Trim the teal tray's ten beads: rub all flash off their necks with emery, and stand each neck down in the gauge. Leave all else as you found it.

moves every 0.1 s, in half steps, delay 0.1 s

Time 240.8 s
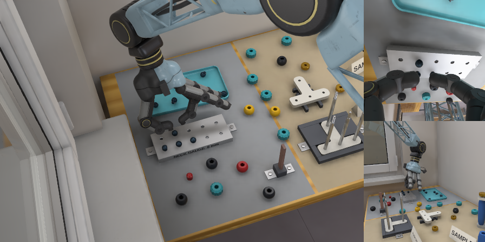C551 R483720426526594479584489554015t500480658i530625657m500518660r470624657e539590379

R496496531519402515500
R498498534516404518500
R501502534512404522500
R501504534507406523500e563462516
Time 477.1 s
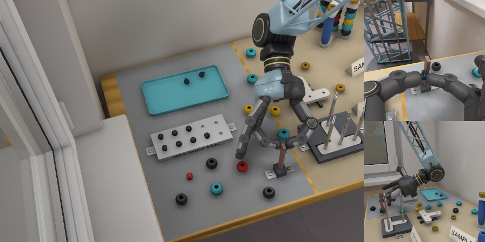C551 R543715400499544410400500501008t500483658i530595676m500514660r470595676e588594406

R503500503
R501486501
R500472500e496478487
R500466500
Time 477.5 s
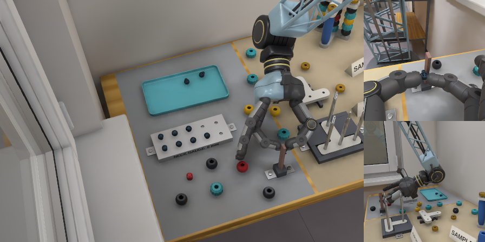C551 R544714400499544410400500501008t500483658i530595676m500514660r470595676e588592405

R499470499
R499478499
R499492496
R499506496
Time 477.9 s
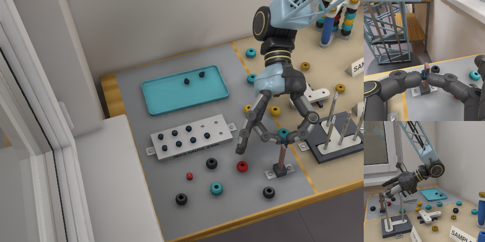C551 R544709400499544410400500501008t500483658i530595676m500514660r470595676e588589403

R499518496
R499526496
R500530497
R499530499
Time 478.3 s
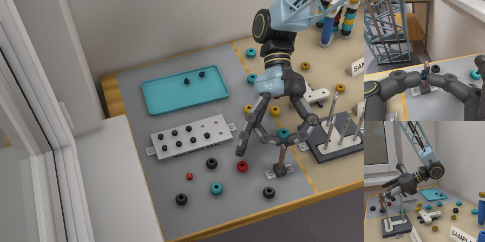C551 R544712400499544410400500501008t500483658i530595676m500514660r470595676e588591404

R500522500
R501514504
R503500503
R501484501
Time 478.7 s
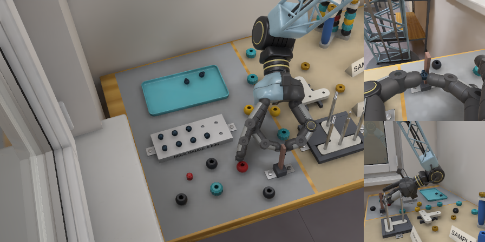C551 R544716400499544410400500501008t500483658i530595676m500514660r470595676e587594406

R500470500
R500466500
R501472501
R501480501
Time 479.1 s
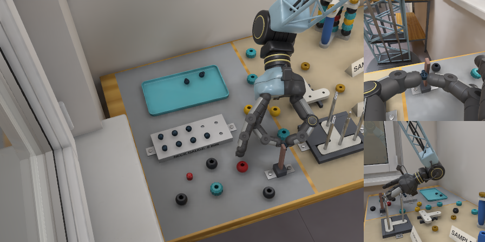C551 R544711400499544410400500501008t500483658i530595676m500514660r470595676e588591404

R500488503i500499500m500485493
R498494504
hold
hold
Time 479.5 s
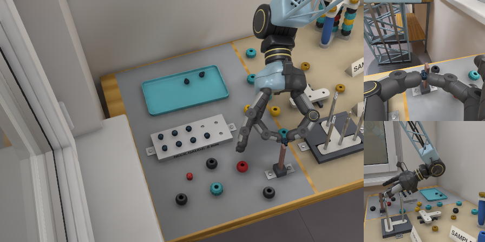C551 R544708401499544410400500501008t500483658i530594676m500514661r470595676e589589403

hold
R499500496503500500500
R499500493
R498504491503500500500
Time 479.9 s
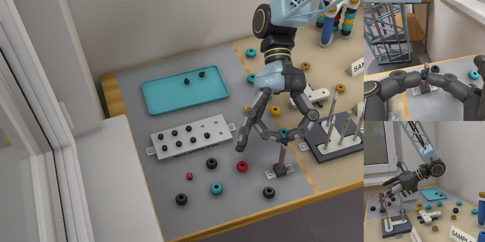C551 R544708401499544410400500501007t500483658i530594676m500514661r470595676e589589403

R499510496
R497518497
R497524497
R497528497
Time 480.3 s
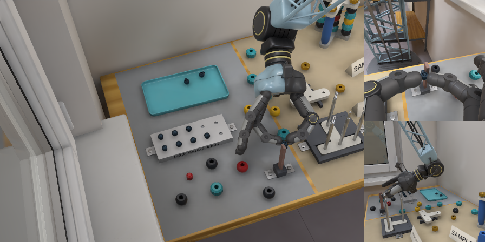C551 R543710400499546411400500501007t500483658i530594676m500514661r470595676e589589403

R500528497
R501522499
R503514503
R503500503
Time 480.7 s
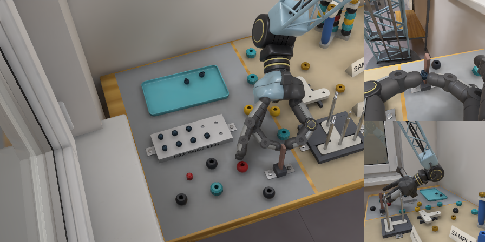C551 R543716400499545411400500501007t500483658i530594676m500514661r470595676e588593406

R501486501
R500472500
R500466500
R499470499e497478484
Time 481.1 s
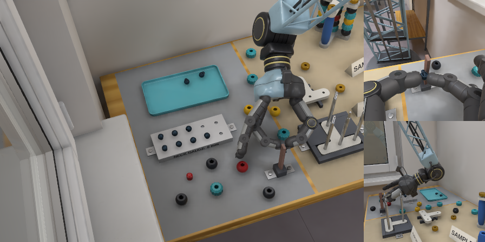C551 R543712400499546411400500501007t500483658i530594676m500514661r470595676e589590404

R497478497
R497492497
R500506497
R500518497
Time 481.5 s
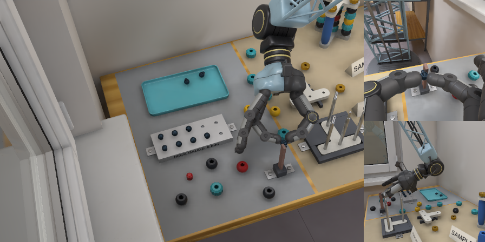C551 R543709400499546411400500501007t500483658i530594676m500514661r470595676e588588402

R497526497
R497528497
R500528497m500485491
R501522499
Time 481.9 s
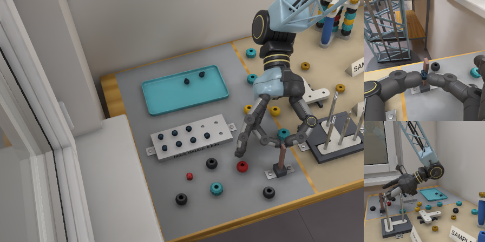C551 R543714400499545411400500501008t500483658i530594676m500514661r470595676e587592405

R503514503
R503500503
R501486501
R500474500
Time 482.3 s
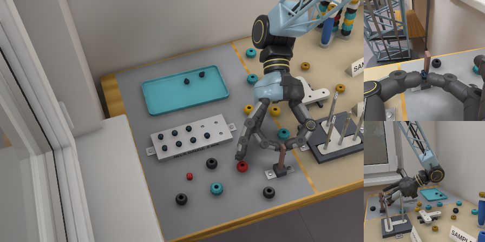C551 R543716400499545411400500501008t500483658i530594676m500514661r470595676e587593406

R500466500
R499468499
R500478497
R497494497
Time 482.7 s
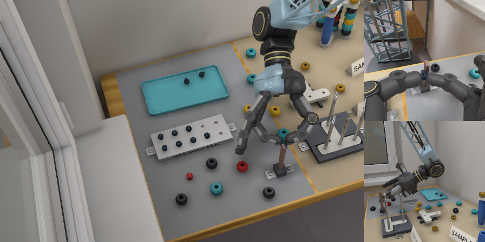C551 R543710400499546411400500501008t500483658i530594676m500514661r470595676e588589403

R497506497
R497518497
R500524497
R500528497
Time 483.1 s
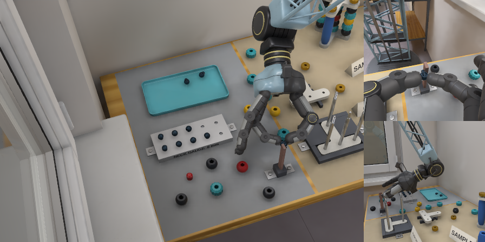C551 R543711400499546411400500501008t500483658i530594676m500514661r470595676e588590404

R500528497
R500524500
R503514503
R503500503
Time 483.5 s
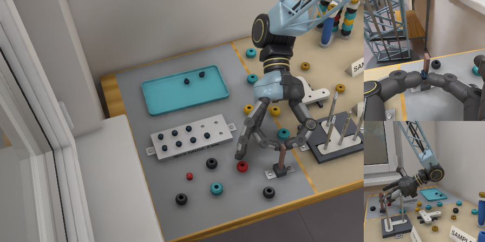C551 R543716400499545411400500501008t500483658i530594676m500514661r470595676e588593406

R501486501
R500472500
R500466500
R500470500
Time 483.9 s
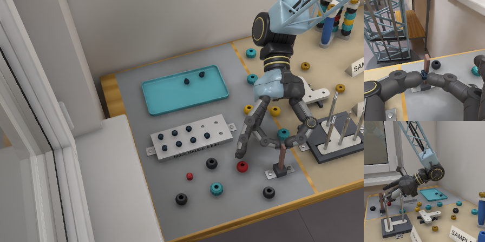C551 R543713400499546411400500501008t500483658i530594676m500514661r470595676e588591405

R501480501
R500488503
R501494504
R500498503
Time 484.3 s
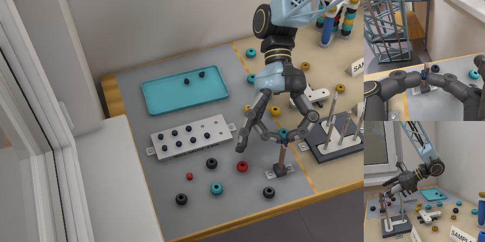C551 R544709401499546411400500501008t500483658i530594676m500514661r470595676e589588403

hold
hold
hold
R499500496501500499500
R498500491503502500500
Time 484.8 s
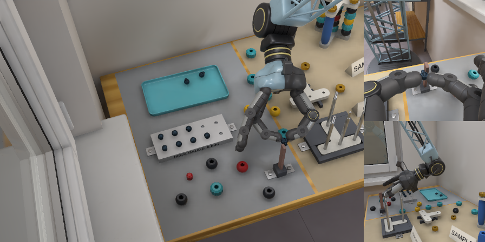C551 R544708401499546411400500501008t500483658i530594676m500514661r470595676e589588403

R498504491503502500500
R500508494m500484490
R499518496
R499526496e488514508
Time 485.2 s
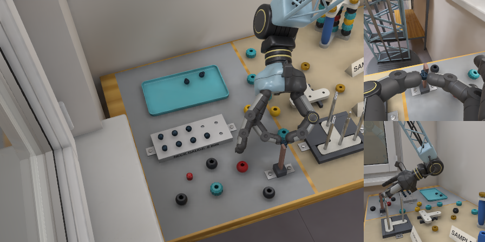C551 R543710400498547412400500502008t500483658i530594676m500514661r470595676e589588403

R499530496
R499528499
R500522500
R503514503
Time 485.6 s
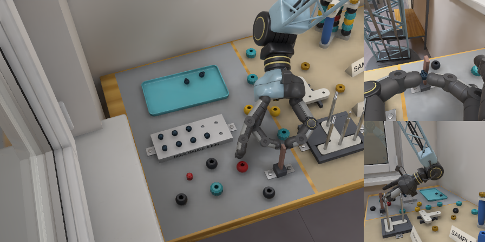C551 R543715400498547412400500502008t500483658i530594676m500514660r470595676e587591404

R503498503
R501484501
R500472500
R500466500
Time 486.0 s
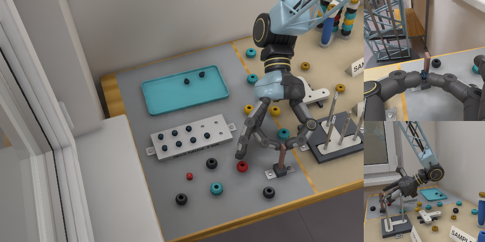C551 R543715400498547412400500502008t500483658i530594676m500514660r470595676e588591405

R500470500
R499478499
R497492497
R497506494
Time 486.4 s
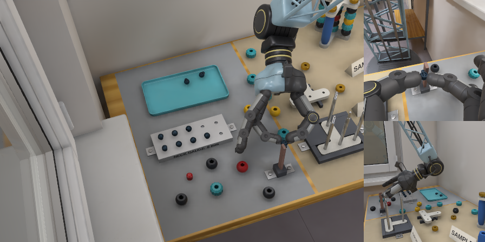C551 R543708400498547412400500502008t500483658i530594676m500514660r470595676e588587402

R499520496
R497526497
R499528499
R500528497
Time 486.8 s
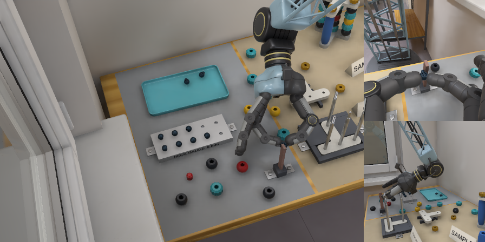C551 R543712400498547412400500502008t500483658i530594676m500514660r470595676e588590404

R500524500
R501514504
R503500503
R501486501
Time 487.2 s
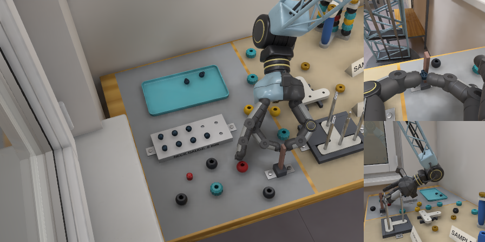C551 R543716400498547412400500502008t500483658i530594676m500514660r470595676e588592405

R500472500
R500466500
R499470499
R499478499
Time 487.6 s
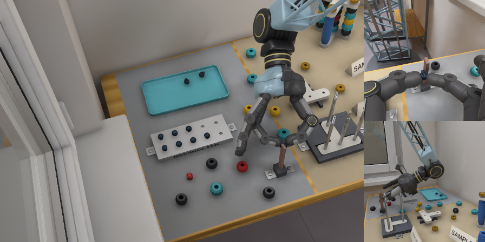C551 R543711400498547412400500502008t500483658i530594676m500514660r470595676e589588403

R497492497
R499506496
R499518496
R497524497
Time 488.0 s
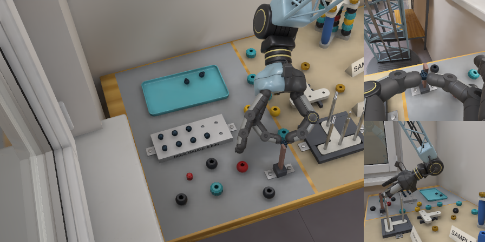C551 R543710400498547412400500502008t500483658i530594676m500514660r470595676e589588403

R499528499
R499528499
R500524500
R501514504
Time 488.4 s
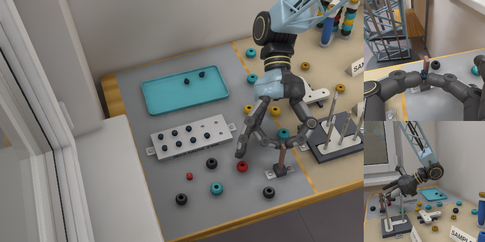C551 R543715400498547412400500502008t500483658i530594676m500514660r470595676e588592405

R501500504
R501486501e495488491
R501472499
R500466500
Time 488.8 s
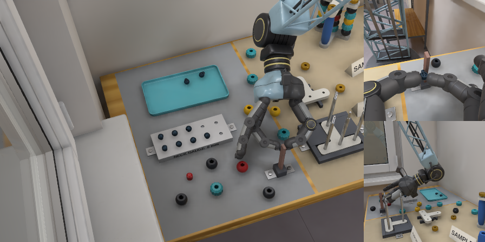C551 R543715400498547412400500502008t500483658i530594676m500514660r470595676e588591405

R501470501
R501480501
R500488503
R501494504
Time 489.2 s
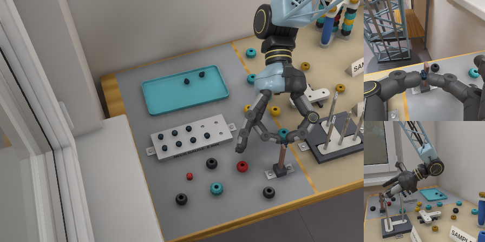C551 R543709401498547412400500502008t500483658i530594676m500514660r470595676e588587402

hold
hold
hold
R500500500506490513500
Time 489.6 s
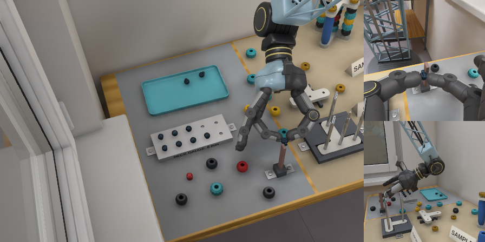C551 R544708401498547412400500502008t500483658i530594676m500514660r470595676e589587402

R500500500511482525500
R501500499513480532500
R503502500512480535500
R506502500512480537500
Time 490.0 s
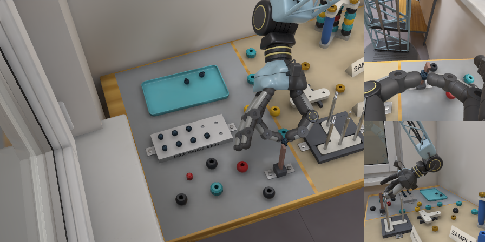C551 R544709401499554416403479487008t500483658i530594676m500514660r470595676e593584401

R504502499509480537500
R503502500507482537500
R501504501505484536500
R503502500503486533500
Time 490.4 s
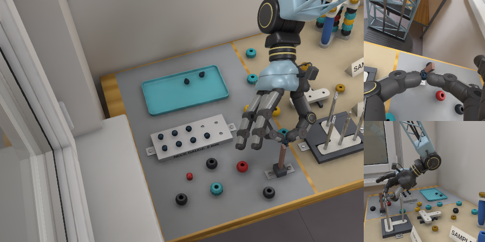C551 R544709401496558419413457474008t500483658i530594676m500514660r470595676e598583401

R503502500501490528500
R503502500501494516500
R503500500500498506500
hold
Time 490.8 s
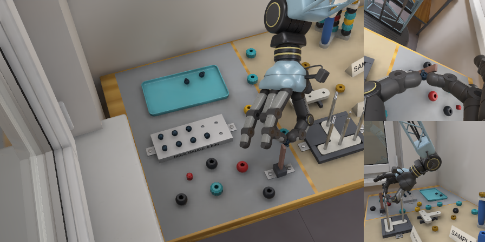C551 R545710401492558419423444468008t500483658i530594676m500514660r470595676e604584402

hold
hold
hold
R498494507m500486492
R494490514501502499500t500509495
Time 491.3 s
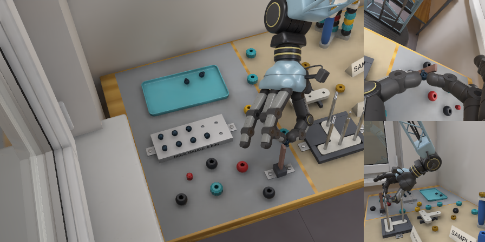C551 R545709402492558419424444468008t500483658i530594676m500514660r470595676e605584402

R482484525506508497500m500487493
R470484532513520496500
R448500538526540493500m500488493e490456466
R427520542539558486500t500508495
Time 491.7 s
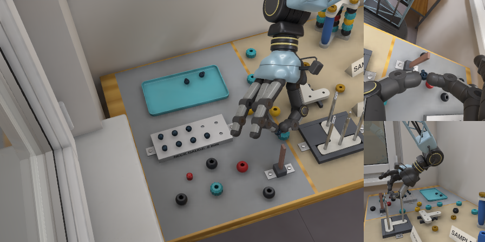C551 R540707408485563424419448473008t500483658i530594676m500514661r470595676e604582400

R413528544548566481500
R411530545548568478500
R420526540542560478500e450452445
R429524535537550478500e451470458
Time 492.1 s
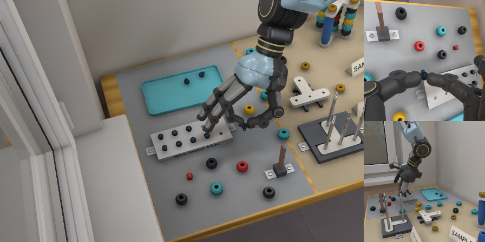C551 R519714419468587463405468504008t500483658i530594676m500514661r470595676e594568387

R436522531534544478500e444480465
R442518525529536479500e434486465
R448514523524530481500e425492465
R454516523521528481500e418498466
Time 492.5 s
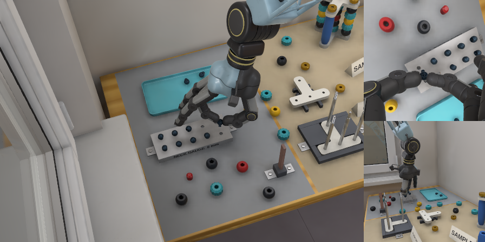C551 R507718425476596489405480525008t500483658i530594676m500514661r470595676e580566381

R456516520521526481500e414502464
R461522516518522484500e418508469
R471526513513516488500e426516475
R485520508507508493500
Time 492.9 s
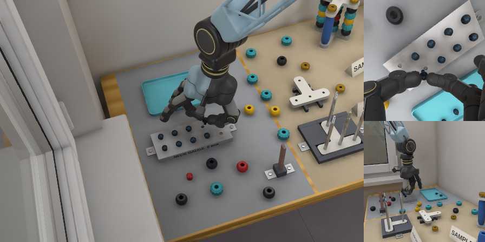C551 R499723429487599503409487539008t500483658i530594676m500514661r470595676e564568375

hold
R501500499501500499500
hold
hold
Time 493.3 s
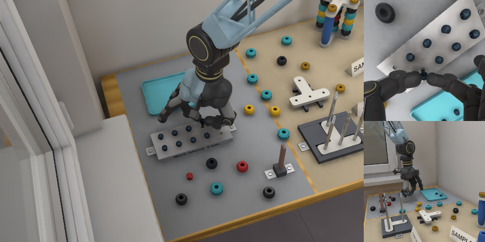C551 R499724430488599504409488539008t500483658i530594676m500514661r470595676e562568374

hold
hold
hold
hold
Re515504514
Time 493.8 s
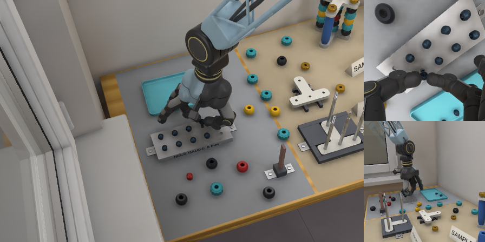C551 R499724429488599504409488539008t500483658i530594676m500514661r470595676e562568374

Re527506524
Re530506527
R500500500e528506526
Re528508526
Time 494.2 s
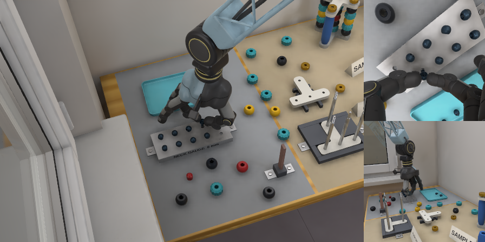C551 R499724429488599504409488539008t500483658i530594676m500514661r470595676e567569379

Re530510524
Re530510524
Re530512524
Re531512526
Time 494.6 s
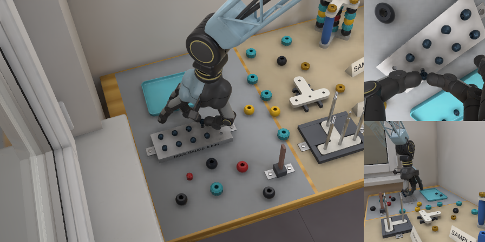C551 R499724430488599504409488539008t500483658i530594676m500514661r470595676e574571384

R500502500e526512523
R500506500501502499500e508508512
R500510500504502499500e489502497
R500510500509502498500
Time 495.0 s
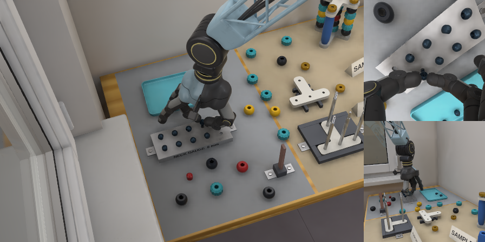C551 R499725430489599505409488540008t500483658i530594676m500514661r470595676e577573387

R500506497513502494500
R499502499517502492500
R497500497517502492500
R499500496517502492500
